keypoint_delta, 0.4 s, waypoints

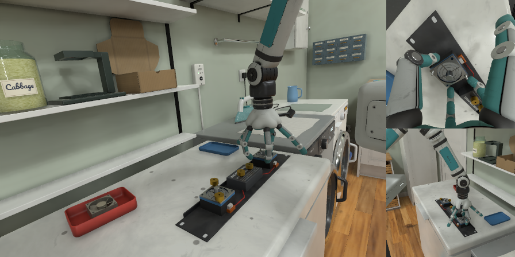R 202 269 657, 0 100 0, -67 0 -75, 79, tips 0 -48 147, 109 -35 132, 28 38 147, -28 38 146, -111 -36 131. Base. Camera 313, -3 24 97, 99 11 0

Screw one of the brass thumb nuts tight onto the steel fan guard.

R489458488499499488503500511t500507500i504498496m496495500r504495500l498500499 B500500500
